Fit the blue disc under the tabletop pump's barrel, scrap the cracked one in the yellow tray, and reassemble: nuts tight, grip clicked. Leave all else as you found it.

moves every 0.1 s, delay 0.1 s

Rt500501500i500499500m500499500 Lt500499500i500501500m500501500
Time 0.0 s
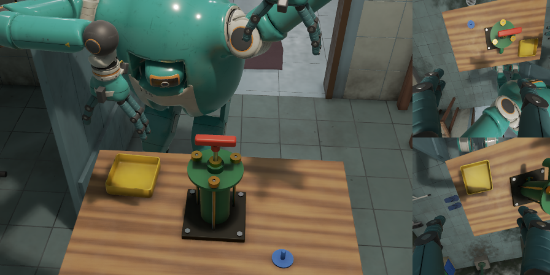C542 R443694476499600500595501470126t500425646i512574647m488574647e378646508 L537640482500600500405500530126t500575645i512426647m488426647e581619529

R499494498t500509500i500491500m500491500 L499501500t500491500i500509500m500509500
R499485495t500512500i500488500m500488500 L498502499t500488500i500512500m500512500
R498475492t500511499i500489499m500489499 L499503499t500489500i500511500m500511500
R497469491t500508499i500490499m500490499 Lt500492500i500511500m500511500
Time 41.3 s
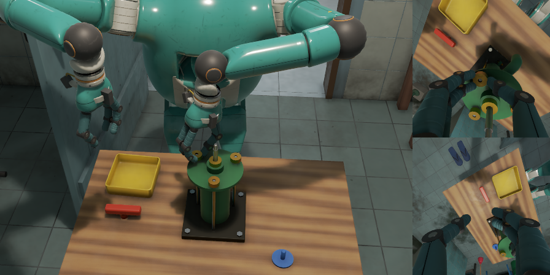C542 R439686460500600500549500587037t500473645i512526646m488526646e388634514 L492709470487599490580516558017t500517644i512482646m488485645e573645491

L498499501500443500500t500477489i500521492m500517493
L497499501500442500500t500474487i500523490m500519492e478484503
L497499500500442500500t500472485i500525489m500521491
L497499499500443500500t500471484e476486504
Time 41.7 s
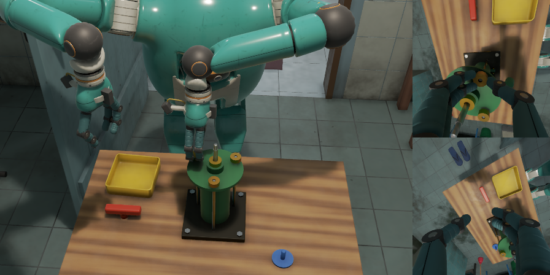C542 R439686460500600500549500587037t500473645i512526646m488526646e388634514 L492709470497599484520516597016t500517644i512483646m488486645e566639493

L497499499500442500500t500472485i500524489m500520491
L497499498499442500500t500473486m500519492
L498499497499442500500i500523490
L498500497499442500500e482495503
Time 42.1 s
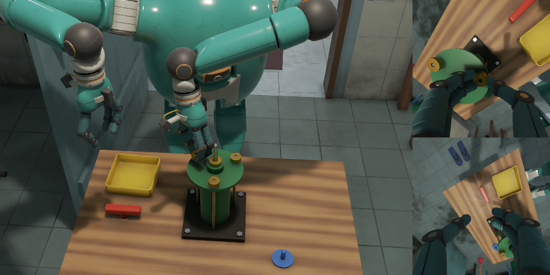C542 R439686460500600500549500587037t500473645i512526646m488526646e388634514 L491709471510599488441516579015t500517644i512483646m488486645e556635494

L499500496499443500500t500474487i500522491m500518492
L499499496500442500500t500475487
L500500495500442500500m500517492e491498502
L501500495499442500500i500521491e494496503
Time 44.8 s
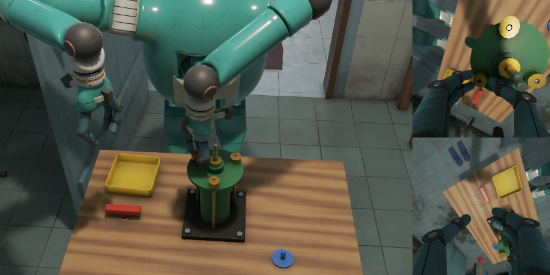C542 R439686460500600500549500587037t500473645i512526646m488526646e388634514 L492708469495599515530516406024t500521645i512478647m488481646e553625499

L498500500501543500500
L497500500501554500500
L498500500501557500500m500499500e488510495
L498499501501557499500t500502501m500498501
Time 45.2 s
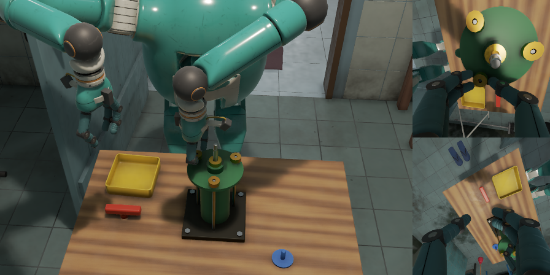C542 R439686460500600500549500587037t500473645i512526646m488526646e388634514 L491708469505599516469517407025t500521644i512477647m488480645e551630496

L497498502501557499500i500499500m500497501
L498498502501557499500t500503502
L499498502501557498500t500502501
L499498503501558497500e497499501
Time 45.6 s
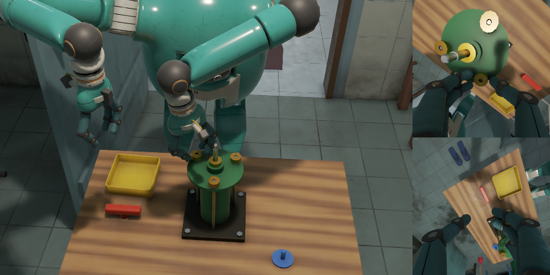C542 R439686460500600500549500587037t500473645i512526646m488526646e388634514 L491708469517598507410519461030t500524645i512476647m488478646e547633495

L499497503501557497500m500499500
L500497503500557498500
L501499503500557499500
L502500502500557500500e520497500
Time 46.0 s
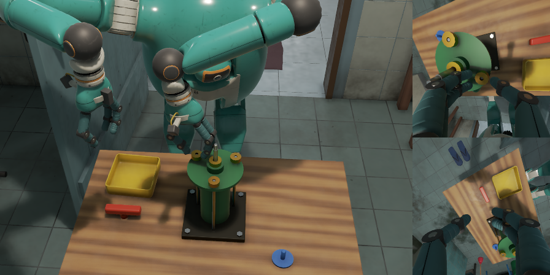C542 R439686460500600500549500587037t500473645i512526646m488526646e388634514 L491707470521597490412523542031t500524645i512476647m488477646e548632495

L502501501501557501500
L502501501502557501500
L502503501503557501500
L503503500503557500500e527513496
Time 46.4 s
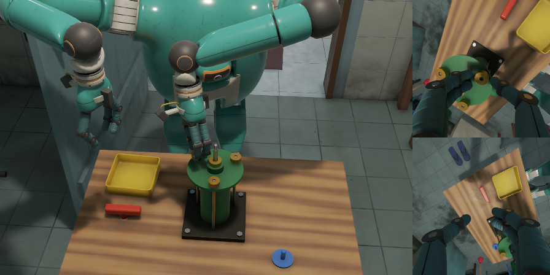C542 R439686460500600500549500587037t500473645i512526646m488526646e388634514 L491707471506598480473521594031t500524645i512476647m488477646e558633494

L503503500503557500500
L502502499502557500500
L502502498502557499500e518515497
L502502498501557499500
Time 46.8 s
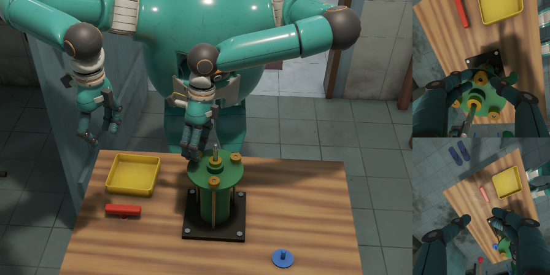C542 R439686460500600500549500587037t500473645i512526646m488526646e388634514 L492708470492598484543518588031t500524645i512476647m488477646e569640493

L501501498501556499500
L501501499501538499500
L500500499500516500500
hold
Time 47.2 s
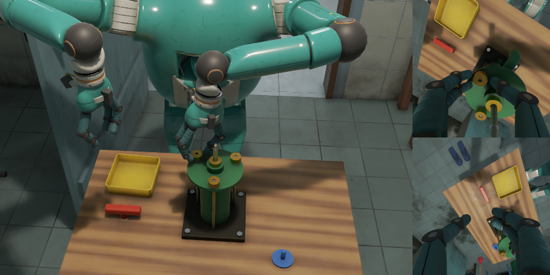C542 R439686460500600500549500587037t500473645i512526646m488526646e388634514 L492709470485599494592516535031t500524645i512476647m488477646e574647491

hold
Lt500498500i500503499m500502500
L500501500t500495500i500506499m500504500
L500501500500499500500i500505500m500504500
L500501501t500495500i500504500m500504500
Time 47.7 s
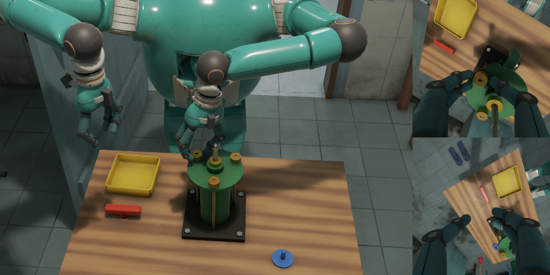C542 R439686460500600500549500587037t500473645i512526646m488526646e388634514 L492709470485599494593517534027t500522645i512479646m488478646e574647491

L500501501500497500500t500495500i500499500m500504500
L500501500500492500500t500501500i500499500m500504500
L500500500500477500500t500493497i500507498m500505498e496491502
L499500501500461500500t500478490i500520493m500516494
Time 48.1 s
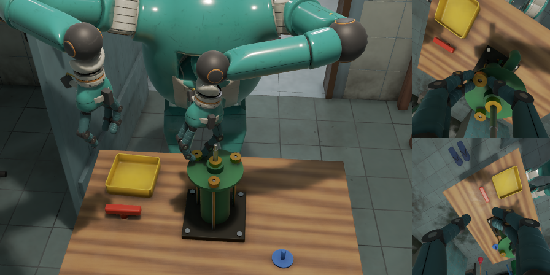C542 R439686460500600500549500587037t500473645i512526646m488526646e388634514 L492709470485599493590517540021t500519646i512480647m488482647e574647491

L498500502500453500500t500473486i500523491m500520491
L498499502500451500500t500475487i500520492m500518493e485485503
L497498501500451500500t500474487i500522491m500518492
L497496501500454500500t500473485i500524490m500520491
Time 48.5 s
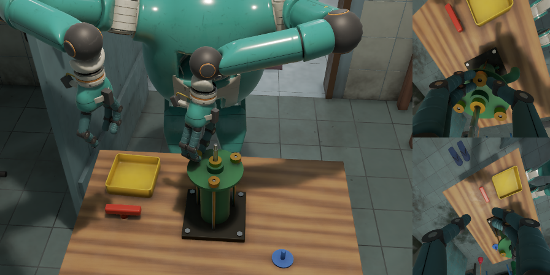C542 R439686460500600500549500587037t500473645i512526646m488526646e388634514 L492709470492599486549516586016t500516644i512482646m488485646e569641492

L498496500500470500500t500470483i500526489m500522490
Li500526488
Lm500521490
Lt500471484i500525489m500520491
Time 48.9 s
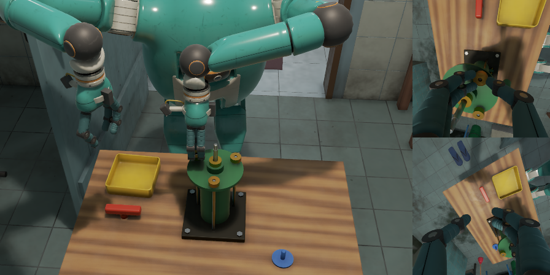C542 R439686460500600500549500587037t500473645i512526646m488526646e388634514 L492709471500599484508516598015t500516644i512482646m488486645e565638493

L498498500500496501500t500472485i500524490m500518492e498495502
L497499499500476501500e490491503
L496501499500454500500t500474486i500523490m500514494
L495502498500442500500t500475487i500522490m500513494
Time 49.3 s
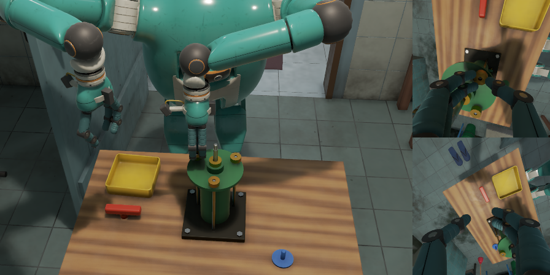C542 R439686460500600500549500587037t500473645i512526646m488526646e388634514 L492708471501599484493516598013t500516644i512483646m488488645e563636494

L496502497500439500500t500476488i500521491m500513495
L496502496500439500500m500512495e478495503
L497502495500440500500e480494504
L498500494500440501500
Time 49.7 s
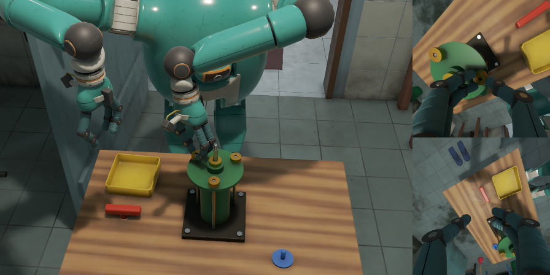C542 R439686460500600500549500587037t500473645i512526646m488526646e388634514 L491708471514599491421517559013t500516644i512483646m488488645e553633495

L500499494499443501500
L501499495499464500500
L502501496500486500500t500483491i500518492m500513494
Lt500485493i500516493
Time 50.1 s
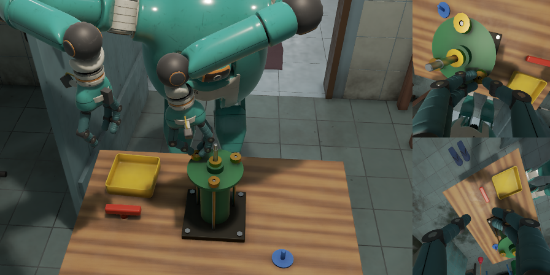C542 R439686460500600500549500587037t500473645i512526646m488526646e388634514 L490707470516599502402516489008t500510642i512484646m488487646e548632496

Lt500487494i500515494m500512495
Lt500488494i500514494m500511495
Lt500494497i500509496m500506497
L503501497t500505501i500500499m500497499
Lt500514503i500493500m500490501
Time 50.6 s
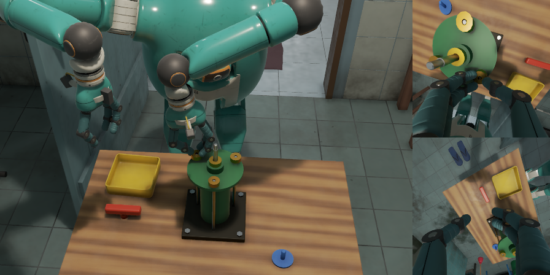C542 R439686460500600500549500587037t500473645i512526646m488526646e388634514 L490707470516599502402516487008t500510642i512484646m488487646e549632495

L502501497t500515504i500491501m500488502
Lt500515504m500492502
hold
Lt500501500m500499500
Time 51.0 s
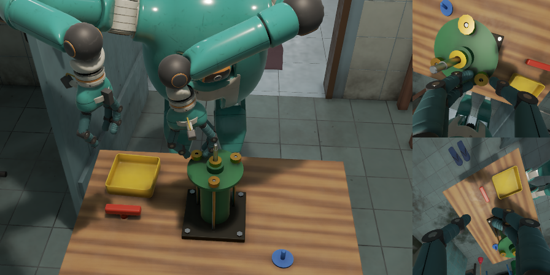C542 R439686460500600500549500587037t500473645i512526646m488526646e388634514 L491708470516599502402516487031t500525646i512477646m488477647e549632495

hold
L500501500t500498499
L500504500
L500506500t500499500
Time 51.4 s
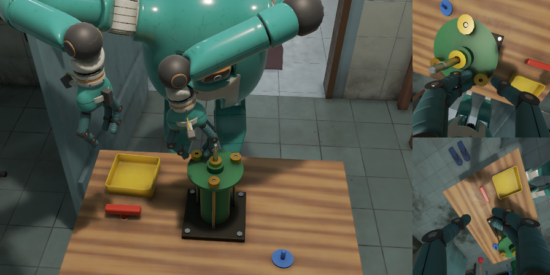C542 R439686460500600500549500587037t500473645i512526646m488526646e388634514 L491708470516599502402516487033t500526646i512476646m488476647e549632495

L500504500
hold
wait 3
L500500500500501500500
L500500500500503500500
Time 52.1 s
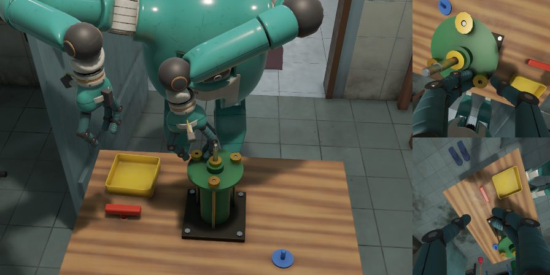C542 R439686460500600500549500587037t500473645i512526646m488526646e388634514 L491709470516599502402516487032t500525645i512476646m488476647e549633495

L500499500500509500500
L500496501500526497500
L499494503499544494500e496495503
L499495503499554495500e502494503
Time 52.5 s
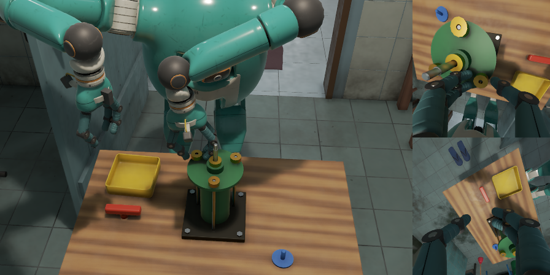C542 R439686460500600500549500587037t500473645i512526646m488526646e388634514 L491708470518598499402518506032t500525645i512476646m488476647e549633495

L501497503499555498500
L503501502500555500500
L503502501501555501500
L502502500502555501500e527507497
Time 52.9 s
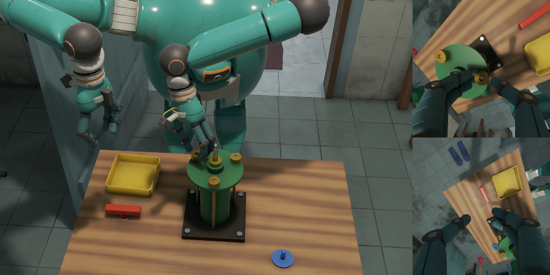C542 R439686460500600500549500587037t500473645i512526646m488526646e388634514 L491707470515597483436522574032t500525645i512476646m488476647e553632495

L502502500503556500500
L502503500503556500500
L503503500503555500500
L503502499502555499500e520514497
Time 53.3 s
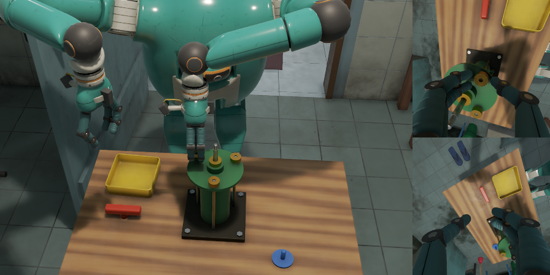C542 R439686460500600500549500587037t500473645i512526646m488526646e388634514 L492708470498598481511519598032t500525645i512476646m488476647e565637493

L502502498501555499500
L501502498501556499500
L501502498501552499500
L501500499501533500500e503508498
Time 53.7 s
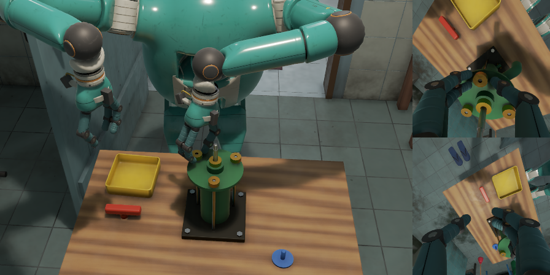C542 R439686460500600500549500587037t500473645i512526646m488526646e388634514 L492709470487599490579517559032t500525645i512476646m488476647e572644492

L500500500500513500500
hold
hold
L500500500500499500500t500496500i500504500m500504500
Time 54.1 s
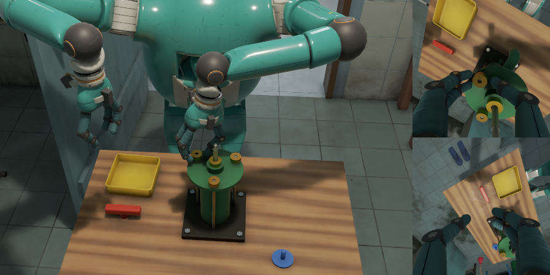C542 R439686460500600500549500587037t500473645i512526646m488526646e388634514 L492709470485599494593516533032t500525645i512476646m488476647e573646491

L500501500t500495500i500505500m500505500
L500501500500499500500t500495500m500505500
L500501500500498500500t500495500i500505500m500505500
L500501500500497500500t500495500i500505500m500505500
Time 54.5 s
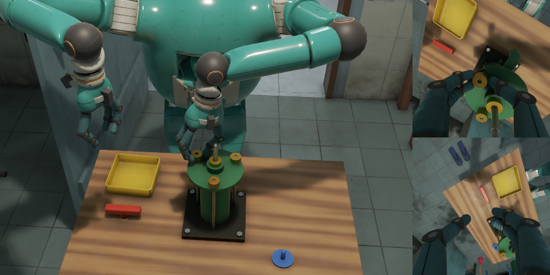C542 R439686460500600500549500587037t500473645i512526646m488526646e388634514 L492709470485599494592516534023t500521645i512480646m488480647e573646491

L500500500500493500500t500493497i500505498m500506498
L499500501500477500500t500478489i500517493m500518492
L499500501500461500500t500466479i500526487m500527486
L498499501500452500500t500469482i500524489m500525488e488485503
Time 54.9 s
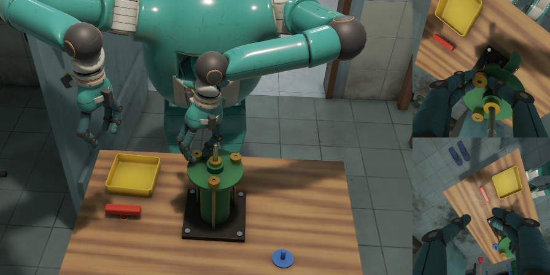C542 R439686460500600500549500587037t500473645i512526646m488526646e388634514 L492710470486599492586516549018t500517645i512483646m488483646e573645491

L498498501500450500500t500470483
L498497501500451500500t500469483i500525489m500525489
L498496500500454500500t500469482m500525488e483485504
L498496500499471500500
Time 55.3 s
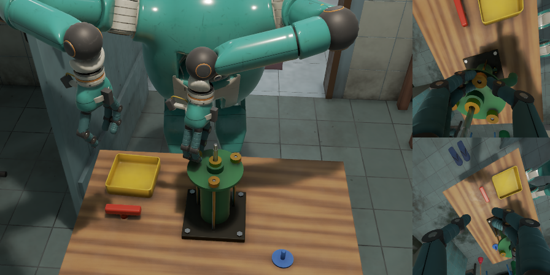C542 R439686460500600500549500587037t500473645i512526646m488526646e388634514 L492710471495599485533515593015t500516644i512484646m488484646e567640492

L499496499499489500500t500470483m500525488
hold
Lt500471484i500523489m500524489
L500497499500496500500t500472485i500522490m500523490
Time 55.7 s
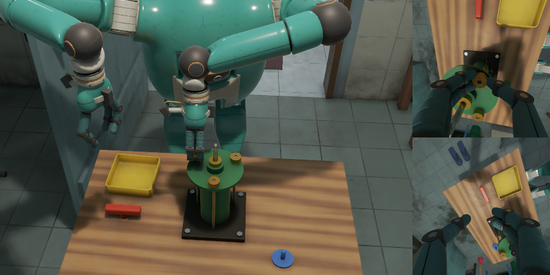C542 R439686460500600500549500587037t500473645i512526646m488526646e388634514 L492710471499599485508515598015t500516644i512484646m488484646e564637493

L499498499499475500500
L498499499499453500500t500473486i500521490
L498499499499442500500m500522490e478491503
L498499498500440500500
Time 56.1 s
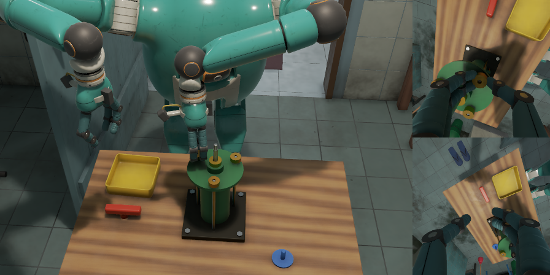C542 R439686460500600500549500587037t500473645i512526646m488526646e388634514 L491710471505599485473516595015t500516644i512484646m488484646e560636493

L499499497500439500500t500474487i500520491e478492504
L499499497499440500500
L500498497499440499500t500475487m500521490
L500496497500444499500
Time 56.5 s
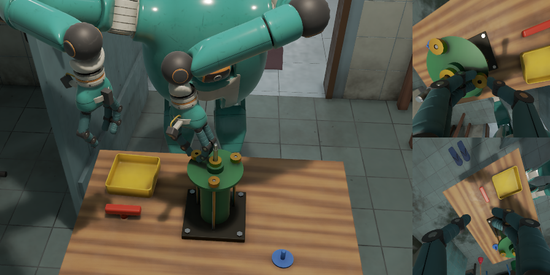C542 R439686460500600500549500587037t500473645i512526646m488526646e388634514 L491710470514599494409515539015t500516644i512484646m488484646e551633495

L500496498500464500500
L501496499499486500500i500519491
hold
hold
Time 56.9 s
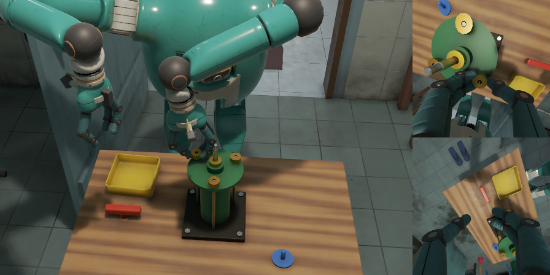C542 R439686460500600500549500587037t500473645i512526646m488526646e388634514 L491708470515599502402516487015t500516644i512484646m488484646e549633495

Rt500501500 L500487500
Rt500505499i500497500m500497500 L501471500e499485508
Rt500501500i500500501m500500501 L503456499500497500500
R502500501i500499500m500499500 L507451498500494500500
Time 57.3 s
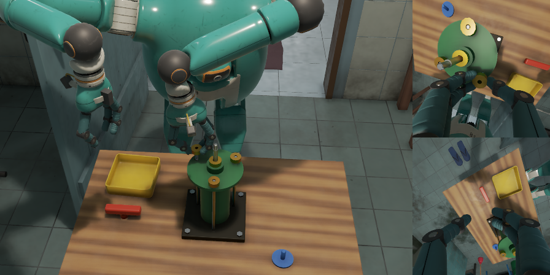C542 R439686459500600500549500587035t500474645i512526646m488526646e388634514 L491703469516599502402516487015t500516644i512484646m488484646e549630497

R513500501 L523457492500491500500i500520491m500522490
R527499502 L542470487500489500500
R540499503501500500500 L556489483500488500500
R549499504 L560505482500488500500e545501504
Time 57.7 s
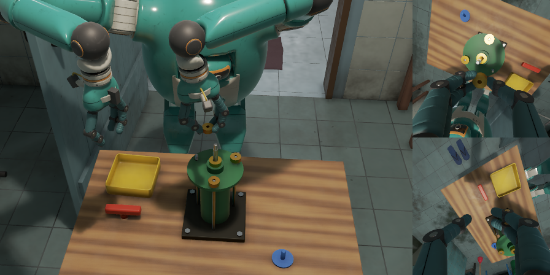C542 R444686460500600500549500587034t500474645i512525646m488525646e391633511 L500685467515599504404516475015t500516644i512484646m488484646e557623501

R556499505501500499500 L558520483500489500500e542507502
R560499506 L555530484500489500500e539512501
R561499505501500499500 L552538485500489500500e534517499
R562499506 L548542486500489500500e530519499
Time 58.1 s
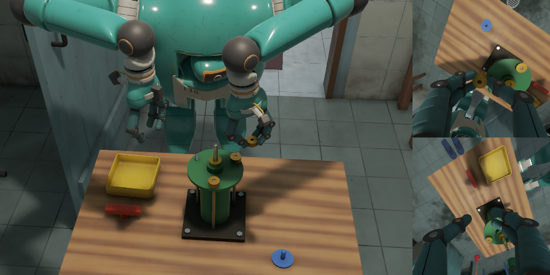C542 R468686462501600501549498587034t500474645i512525646m488525646e406630503 L525692459514599506410515459015t500516644i512484646m488484646e575626502

R562499506501500499500 L541548488500489500500e524521497
R562499506 L535552490500489500500
R561503505501500499500 L532555491500489499500
R557510505 L531556491500489499500
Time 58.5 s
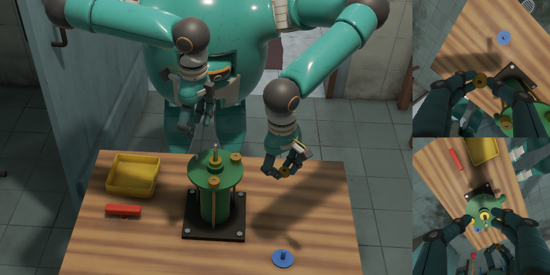C542 R491685464502600503549497587034t500474645i512525646m488525646e427628496 L541709454512599509417515446015t500516644i512484646m488484646e586635500

R541526504501500499500e535510493 L531555491500489500500
R523542502e518515492 L529554491500490500500
R509546500 L523549493500492499500
R502539500 L516543495499494499500
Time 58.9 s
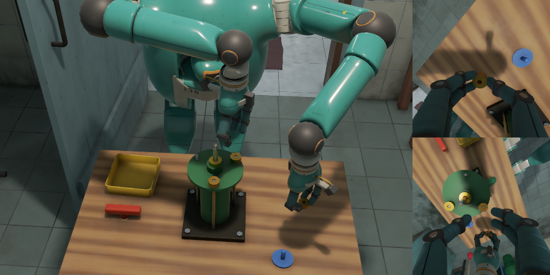C542 R513695466502600504549495587034t500474645i512525646m488525646e443632493 L557736450511599512428516432015t500516644i512484646m488484646e591647497

R500529500 L509533497
R500521500 L504526500e495512494
R500511500 L500519500
L499514500
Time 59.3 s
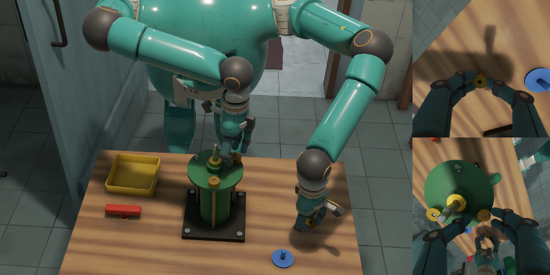C542 R514708466502600504549495587034t500474645i512525646m488525646e444638490 L561750448511599512432516428015t500516644i512484646m488484646e590655495

L500508500
hold
hold
hold
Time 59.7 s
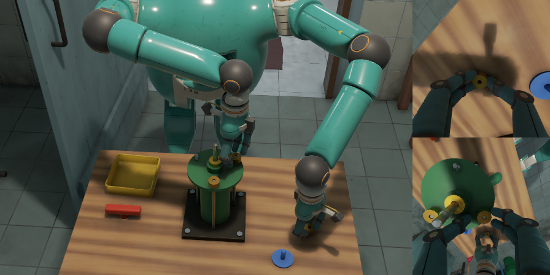C542 R513710466503600504549495587034t500474645i512525646m488525646e444639490 L561755448511599511432516428015t500516644i512484646m488484646e589657494

hold
hold
R500499500
hold
R500499500
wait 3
R500501500
R500502501
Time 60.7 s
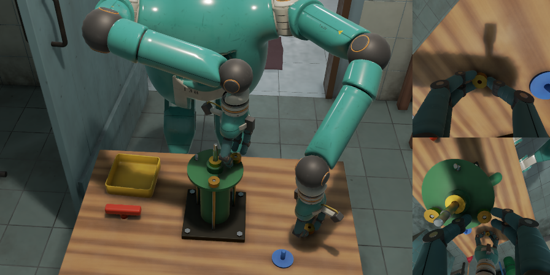C542 R513710466503600504549495587034t500474645i512525646m488525646e444639490 L561755448511599511432516428015t500516644i512484646m488484646e590657494

R500503501
R500502500
R500502500
R500503500
